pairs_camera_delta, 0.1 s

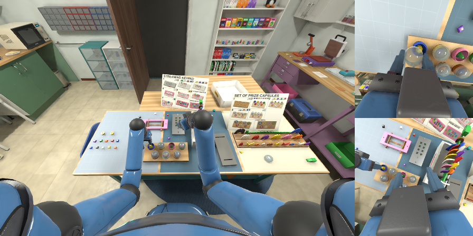R 39 21 653, -24 6 97, 86 -45 24, 66. L -210 166 803, 0 57 82, 100 2 -1, 48. Base. Head 0 49. Camera 1630, 0 -66 -75

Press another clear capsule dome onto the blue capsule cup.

R: position x=+46 y=-12 z=-7 rotation rx=+3.3 ry=+3.0 rz=+2.0 grip=+3 | L: position x=+18 y=-5 z=+4 rotation rx=-0.3 ry=+1.5 rz=+1.5 grip=-4 | base forward=+0 left=+0 turn_left=+0.0 | head pan=-0.2 tilt=+0.0
